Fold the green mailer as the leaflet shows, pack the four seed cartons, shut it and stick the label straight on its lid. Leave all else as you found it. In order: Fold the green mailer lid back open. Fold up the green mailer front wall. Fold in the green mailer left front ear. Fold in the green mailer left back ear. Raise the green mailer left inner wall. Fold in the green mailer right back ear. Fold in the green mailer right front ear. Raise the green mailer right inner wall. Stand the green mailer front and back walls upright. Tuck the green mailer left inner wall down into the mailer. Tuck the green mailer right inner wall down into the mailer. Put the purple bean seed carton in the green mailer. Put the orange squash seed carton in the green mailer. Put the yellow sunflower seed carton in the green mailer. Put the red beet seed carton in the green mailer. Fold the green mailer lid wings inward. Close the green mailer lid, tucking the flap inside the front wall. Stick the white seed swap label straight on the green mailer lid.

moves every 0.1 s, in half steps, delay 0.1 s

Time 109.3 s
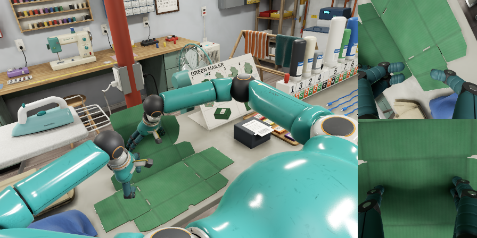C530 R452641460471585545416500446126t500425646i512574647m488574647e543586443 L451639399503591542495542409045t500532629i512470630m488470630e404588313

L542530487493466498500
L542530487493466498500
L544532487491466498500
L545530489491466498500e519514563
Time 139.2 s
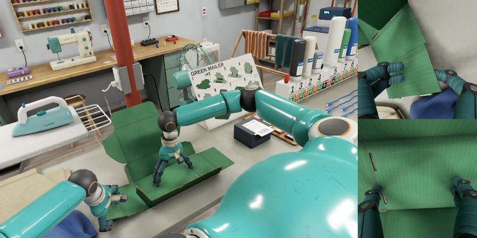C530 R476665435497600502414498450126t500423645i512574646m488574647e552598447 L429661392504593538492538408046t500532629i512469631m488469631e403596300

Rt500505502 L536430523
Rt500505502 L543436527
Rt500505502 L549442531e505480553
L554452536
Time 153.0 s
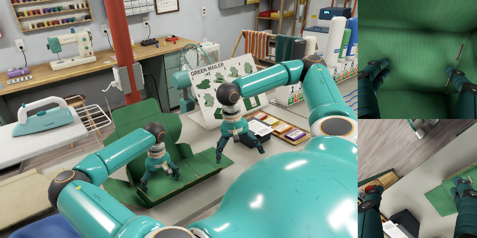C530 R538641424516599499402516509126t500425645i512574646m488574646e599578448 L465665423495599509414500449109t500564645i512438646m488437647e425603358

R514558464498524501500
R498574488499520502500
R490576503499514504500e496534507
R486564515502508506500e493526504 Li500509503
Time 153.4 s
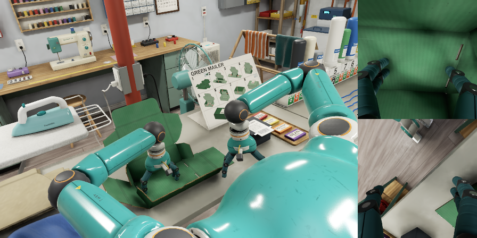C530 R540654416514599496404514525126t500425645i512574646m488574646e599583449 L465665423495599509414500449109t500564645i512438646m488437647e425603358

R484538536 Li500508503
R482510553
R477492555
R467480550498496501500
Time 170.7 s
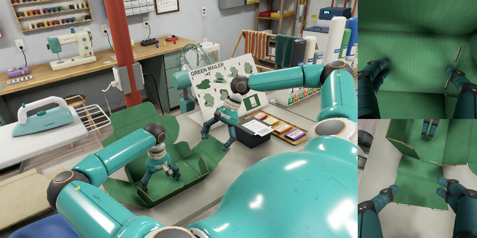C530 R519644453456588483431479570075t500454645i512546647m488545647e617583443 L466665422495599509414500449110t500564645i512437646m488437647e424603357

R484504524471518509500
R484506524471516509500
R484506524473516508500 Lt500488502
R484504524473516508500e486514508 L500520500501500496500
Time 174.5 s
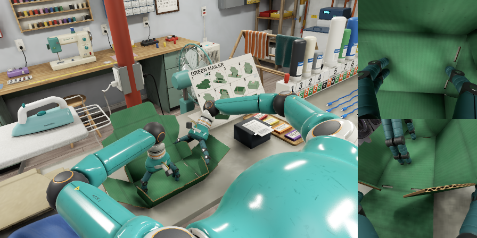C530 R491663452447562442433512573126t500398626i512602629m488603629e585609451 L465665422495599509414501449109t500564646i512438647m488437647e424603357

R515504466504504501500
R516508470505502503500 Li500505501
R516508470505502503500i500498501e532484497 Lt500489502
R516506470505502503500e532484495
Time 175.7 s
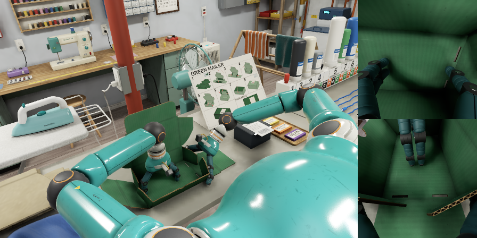C530 R494665440432564464449495586126t500402629i512601630m488597632e603603449 L466665422495600509414500449109t500563646i512438647m488437647e424602357

R495492510495500497500t500501501i500492506m500501500 Lt500491502
R496494507t500502502m500500501
R497496505t500503502i500498501m500498501
R497496505t500504502m500498501 Li500502501
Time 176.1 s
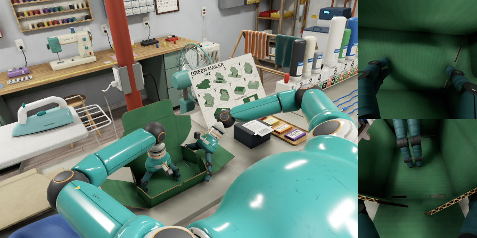C530 R493664441434564461449500586126t500403630i512598632m488597632e602603449 L466665422495599509414500449109t500563646i512438647m488437647e424602357

R498494507t500503502i500499500 Lt500492502
R500496506t500503503m500498501
R500496506t500503502i500498501
R500498506499500498500t500505503i500498501m500496502 Li500501501
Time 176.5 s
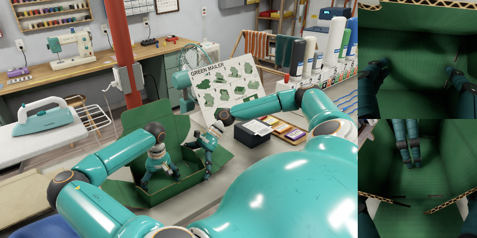C530 R493663442434564461449500586126t500406632i512596632m488595634e602603449 L466665422495599509414500449109t500563646i512438647m488437647e424602357

R500498506t500506504i500497502m500496503 Lt500493502
R499496504t500506504i500497502m500496503
Rt500506504i500496502m500496502 Li500501500
R499500504t500508505i500494503m500494503 Lt500494502
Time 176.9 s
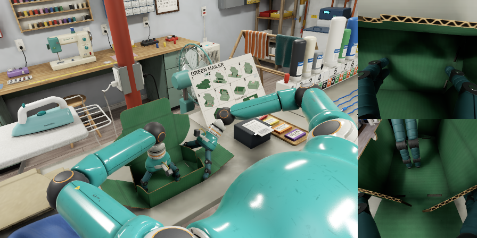C530 R494662442434564461449500586126t500409634i512594634m488591636e602602449 L466665422495599509414501449109t500563646i512438647m488437647e424602357

Rt500509506i500494504m500493503 Lt500494501
Rt500510506i500494504m500494503 Li500499500
Rt500510506i500494504m500494503 Lt500494501
Rt500512506i500493504m500494503
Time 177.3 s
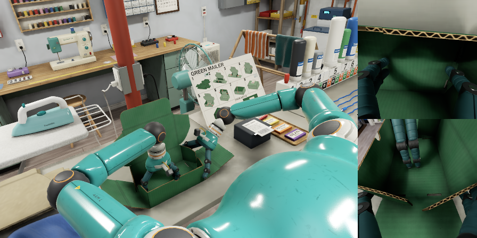C530 R494662443434564461449500586126t500413637i512590636m488584640e602602449 L466665422495599509414500449109t500564646i512438647m488437647e424602357

Rt500513506i500492504m500494502 Lt500495501i500499500
Rt500513506i500493504m500493503
Rt500514506m500492503 Li500498500
Rt500514506m500490504
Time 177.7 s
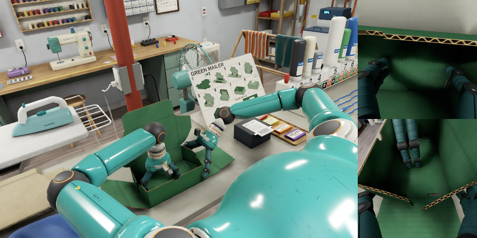C530 R494662443434564461448500586126t500415639i512585639m488580641e602602449 L466665422495599509414501449109t500564646i512438647m488437647e424602357

Rm500489505
Rt500515507i500497502m500487505
Rt500515507i500497502m500486506 L500518500t500496502i500497500
R494504502t500517507i500496502m500484506 L500508500
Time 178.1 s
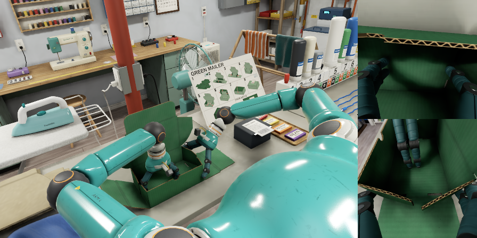C530 R494662443434564460448500586126t500416639i512583640m488578642e602602449 L466665422495599509414501449109t500564646i512438647m488437647e424602357

Rt500522509i500492504m500477508 L500496500t500496501i500498499
Rt500523509m500475508 L500484500
Rt500522509i500494504 L500468500t500498500i500501500
Rt500518507i500497502m500476507 L502440499502500493500t500502499
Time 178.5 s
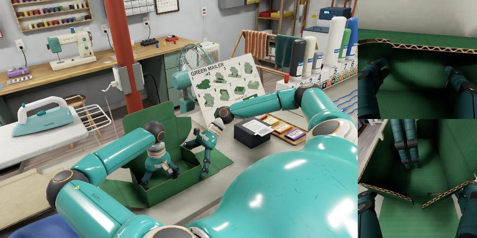C530 R493661443434564460448500586126t500417640i512582641m488579643e602602449 L466663422496600509414501449107t500561647i512436646m488437647e424602357

Rt500514506m500480507 L506418498501502489500t500503499
Rt500510505i500497502m500486506 L508408498498504488500t500503499
Rt500507504m500490504 L507410496499504490500t500497500i500504500m500504500
Rt500505503i500498502m500493503 L492430488500502492500t500488500i500512500m500512500
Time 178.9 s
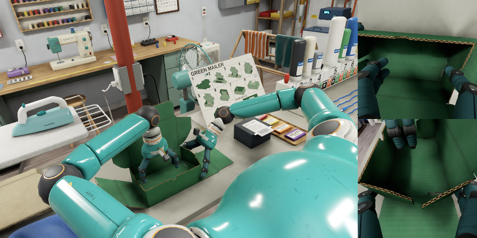C530 R493661443434564461449500586126t500417640i512583641m488579643e602602449 L467647422503600510414507450109t500563646i512437647m488437647e422595356

Rt500504502i500498501m500496501 L475450478499502496500i500512500
Rt500503501m500498500 L460468472i500512500m500512500e475478466
Rt500503501m500499500 L455476469t500496500i500505500m500505500
Rt500502501m500500501 L452480466t500497500i500505500m500505500
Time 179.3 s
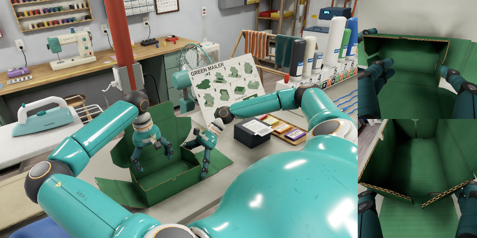C530 R493661443434564461449500586126t500416640i512584641m488580643e602602449 L462635418506599509413510451086t500552646i512449647m488449647e419589351

Rt500503502m500496502 L452480466i500501500m500501500
Rt500506503m500491503 L453480468499500502500i500507500m500507500
Rt500505503m500493503 L453484468i500502500m500502500
Rt500504502m500496501 L450492471497500505500t500497500i500503500m500503500
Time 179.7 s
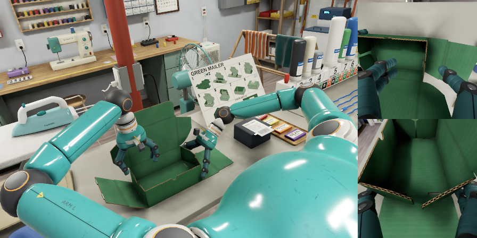C530 R493662443434564461449500586126t500416640i512584641m488579643e602602449 L452630410506599509413509451079t500549646i512453647m488453647e413587341

Rm500496502 L446498474495500506500t500486499i500509499m500509499
Rm500497502 L446500474495500506500t500499500i500501500m500501500
L446500472496500507500t500502500i500497500m500497500
Rm500496502 L444500473496500507500t500505500e488490466
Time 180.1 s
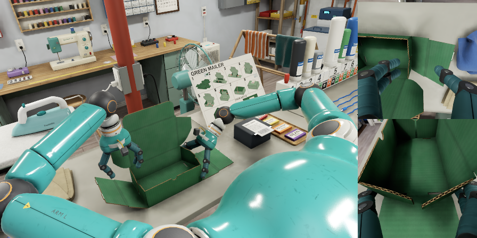C530 R493662443434564461449500586126t500416640i512584641m488580643e602602449 L441629404502600506413505451064t500542645i512460646m488460646e410586333

Rm500497501e498498501 L449502477495498506500e491490469
Rt500502501m500498500 L469500486
Rm500499500 L491498497501500502500
L500504500
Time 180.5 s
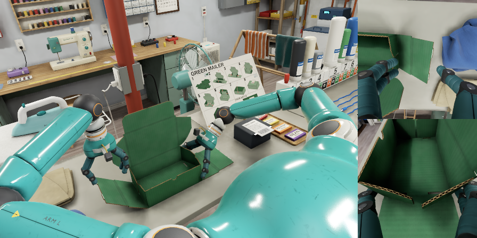C530 R493662443434564461449500586126t500416640i512584641m488580643e602602449 L431628399498600504413501450074t500546646i512455646m488455647e408584327

Rt500504502m500495502
Rt500505502m500493503 L498500499t500496497i500504496m500504496
L490502495502508493500t500491492i500512486m500512486
Rt500505503 L480504489502514485500t500488486i500513485m500513485
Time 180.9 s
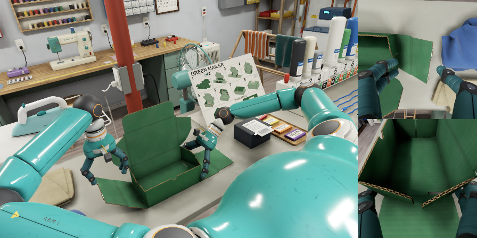C530 R493662443434564461449500586126t500416640i512584641m488580643e602602449 L430629399498600504413500450072t500545645i512456646m488456646e408584327

Rt500506503m500491503 L475504487503516482500t500489487i500511489m500511489
Rm500490504 L475504487505516482500t500492491i500510495m500510495
Rm500492504 L475506487505516482500i500510499m500510499
Rt500505502m500493503 L475504487503518482500t500497499i500512500m500512500
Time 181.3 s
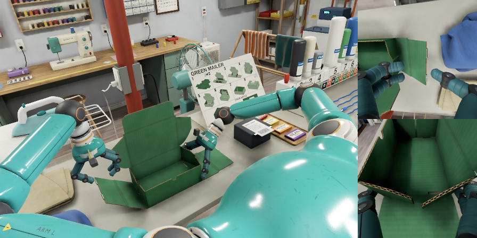C530 R493662443434564461449500586126t500416640i512584641m488579643e602602449 L426630396511599506409512461042t500531630i512471631m488472631e406586321

L475504487503518482500t500496500i500511500m500511500
Rt500504502m500494502 L475504487503516482500t500494501i500505500m500505500
L475506487504516484500t500488501i500504500m500504500
Rt500505503m500492503 L476506488504516484500t500498499i500502499m500502499
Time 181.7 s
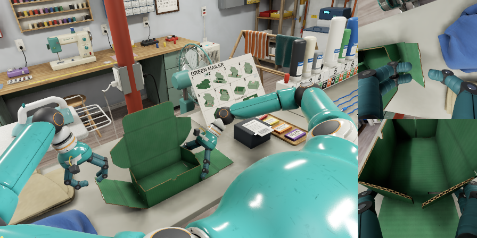C530 R493662443434564461449500586126t500416640i512584641m488579643e602602449 L421631393525597507407526473025t500526629i512484631m488484631e405589316

L476510490504518486500t500495497i500507497m500507497
L477514492503520491500t500496500i500501500m500501500
Rm500493503 L477524494501520498500
Rt500504502m500495502 L476532497499522504500t500499501i500499501
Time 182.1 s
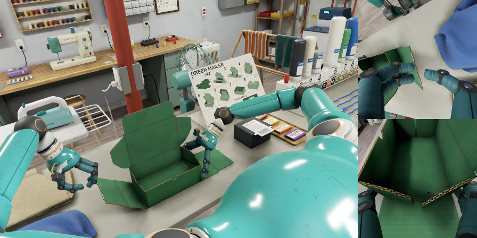C530 R493662443434564461449500586126t500416640i512584641m488579643e602602449 L416633390536593505408536487014t500519628i512488629m488488629e404592315

Rm500496502 L477536499498524507500t500496498i500503499m500503499
Rm500497502 L479538498500524508500t500498500i500499500m500499500
Rt500503502 L479538498500522508500m500499500e502506506
L479536498500522508500i500498501
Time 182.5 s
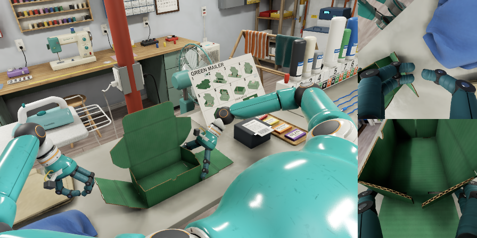C530 R493662443434564461449500586126t500416640i512584641m488580643e602602449 L411640390533595499406533504010t500515628i512488630m488488630e405595318

Rt500503501m500498500 L484538501500520506500
Rt500502501m500499500 L490544501499514504500
Rm500500499 L496548501
Rm500498501 L505546503501500502500
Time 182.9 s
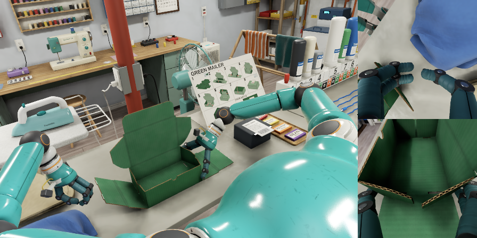C530 R493662443434564461449500586126t500416640i512584641m488580643e602602449 L407649389528596494406529517012t500515630i512486631m488486630e405597320

Rt500503502m500496502 L516528504500490500500
Rt500504502 L523504506501478498500
L529486508501468498500
Rt500503501m500498501 L533476507499464498500
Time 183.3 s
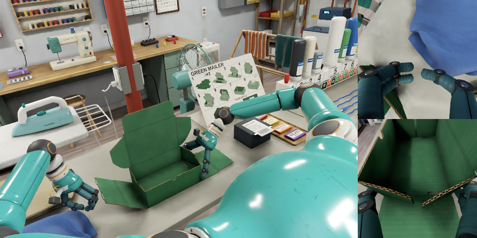C530 R493662443434564461449500586126t500415640i512584641m488580643e602602449 L410655390528596497405529510012t500515630i512486631m488486630e405600319

L533472507499464498500
L534474509499464496500e497482484
Rt500504502m500496502 L534474509500466500500
Rt500505503m500494503 L536470510498468507500
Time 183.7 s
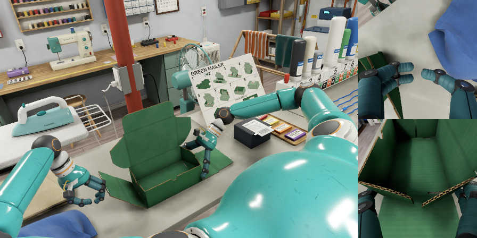C530 R493662443434564461449500586126t500416640i512584641m488580643e602602449 L417649392530595504406530484012t500515630i512486631m488486630e404597315

Rm500493503 L539470511494472514500
L538470516490476522500
Rt500504502m500496502 L541472517487480527500
Rt500503501m500498500 L543474519486482529500
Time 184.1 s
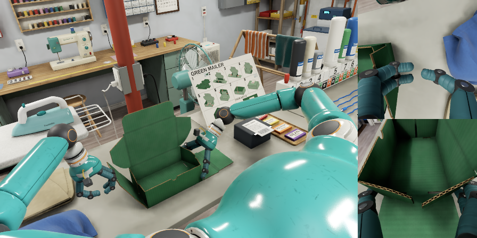C530 R493662443434564461449500586126t500416640i512584641m488579643e602602449 L425643395518598506409519463012t500515630i512486631m488486630e405593318

Rt500503501m500499500 L547478519488484529500
L551484523487488527500
Rt500506504m500495503 L552492526486494523500
Rt500510505i500492504m500490504 L552500528489498518500t500504500i500493501m500496501
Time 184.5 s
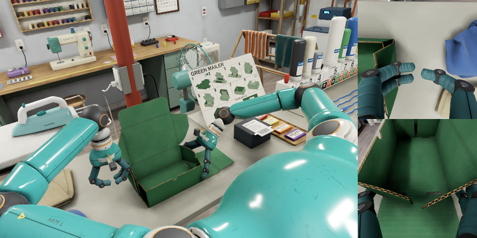C530 R494662443434565461449500586126t500414639i512587639m488580642e602602449 L434637399497600498412496452011t500515630i512488630m488486630e409589331

Rt500512506i500491505m500487505 L549512525t500512500i500485500m500488500
Rt500510505i500493504 L542520521499500502500t500517500i500479499m500483500
Rt500509504i500495503m500490504 L527520515504500493500t500514500i500478499m500486500
Rt500508504m500491504 L515514510508500483500i500480499m500490500
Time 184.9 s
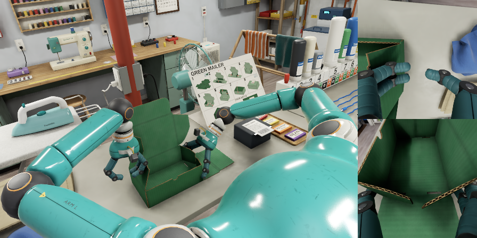C530 R494662443434565461449500586126t500415640i512585640m488579643e602602449 L444638404489599494413488452031t500525630i512477630m488477631e414589343

Rm500492503 L511512507511500480500i500484499m500492500e487510479
Rt500507504m500493503 L511512507511500480500i500487500m500496500
L510512505511500480500i500492501m500499500
Rm500494502 L510510505510500478500i500496501m500502500
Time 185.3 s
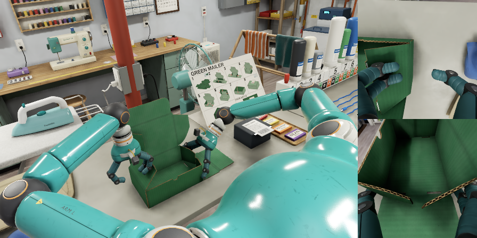C530 R494662443434564461449500586126t500414639i512586640m488579643e602602449 L447641406502600501413503451052t500533630i512461629m488466630e412592340

Rt500506503m500495502 L510512505510500478500i500499502
Rm500497501 L508512506511500480500i500501502
Rt500505502 L508512506511500482500i500502502
Ri500496502 L508512506511500480500i500503501
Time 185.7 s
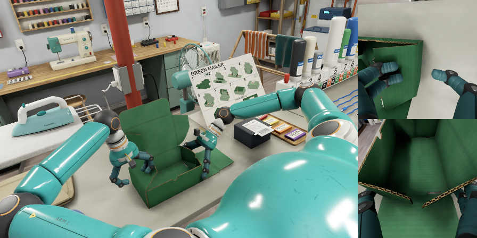C530 R494662443435564461449500586126t500414639i512585640m488579643e602602449 L449643407518598509415520452052t500533630i512461630m488468631e409596334

Rt500506503m500495502 L508512506511500480500i500503501
Rt500508504m500492503 L507514504511500480500i500503501
Rt500510505m500489504 L512522505511500480500
Ri500495503m500488505 L514532504511498480500t500497500i500506501m500504500
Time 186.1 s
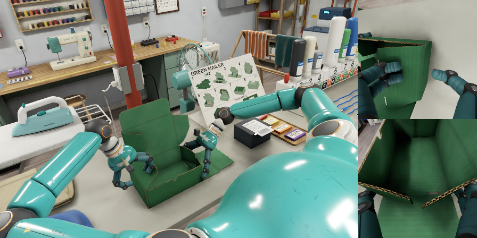C530 R494662443434564461449500586126t500414639i512585640m488579643e602602449 L452645409533593518419537455049t500533630i512466630m488468630e408601329

L513538502508500485500t500498501i500504500m500502500
L511538501t500494499i500507499m500505499
L509534502493500511500t500489496i500510497m500509497
Rt500509504m500491503 L502526499485500525500t500487495i500512497m500511497
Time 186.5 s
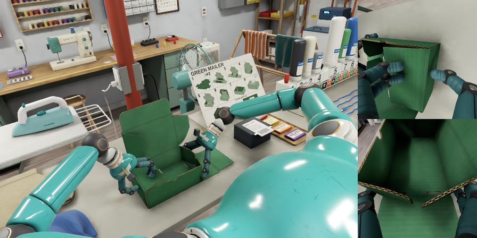C530 R493662443434564461449500586126t500414639i512585640m488578644e602602449 L455651409543587523424549457043t500531630i512470630m488471630e407607325

Rt500507504m500493503 L502524499482500532500t500492498i500507499m500507499e514476548
Rt500506503i500498501m500495502 L502524499482500532500t500497500i500503501m500502501
Rm500496502 L502524499484502530500t500502502i500499501m500498502
Rt500505503m500497501 L499524498485502525500
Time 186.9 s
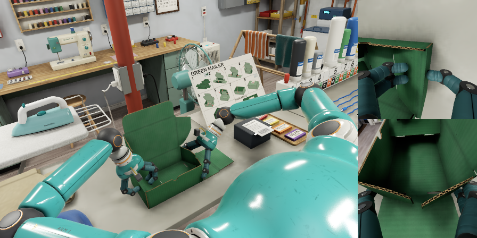C530 R494662443434564461449500586126t500415640i512583642m488578644e602602449 L454655409523596513416527453029t500524627i512478628m488478628e410603334

Rm500498501 L495522497490500515500
Rt500504502m500499500 L493520496494500508500t500497500i500502501m500502500
Rt500503502 L490516495t500497500m500503500
Rm500500499 L491512497
